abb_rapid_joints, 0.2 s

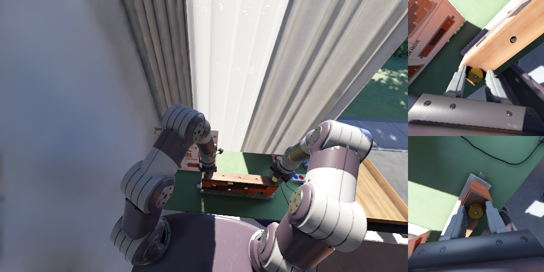R joints 22 23 36 97 0 24 -153, 392 -327 185, 0 0 -100, -76 -65 0, 40. L joints -26 33 17 110 0 20 153, 384 32 185, 0 0 -100, -80 -61 0, 40. Torso joints 821. Base. Camera 21 7 895, 66 8 -74, 12 -99 0
T_ROB_R: MoveAbsJ [22.5,22.8,35.8,97.4,-0.4,23.7,-152.9], vmax, fine, tool0;
T_ROB_R: g_MoveTo 39.8;
T_ROB_L: MoveAbsJ [-25.8,33.3,16.9,109.7,-0.2,20.0,153.2], vmax, fine, tool0;
T_ROB_L: g_MoveTo 39.7;
Set_torso [820.7];
Set_base [0.0,0.0,0.0];

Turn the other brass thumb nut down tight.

T_ROB_R: MoveAbsJ [22.6,22.9,35.8,97.4,-0.1,23.7,-164.9], vmax, fine, tool0;
T_ROB_R: g_MoveTo 5.5;
T_ROB_L: MoveAbsJ [-25.9,33.1,17.1,109.6,-0.4,20.2,165.2], vmax, fine, tool0;
T_ROB_L: g_MoveTo 3.9;
Set_base [0.1,-0.1,0.0];
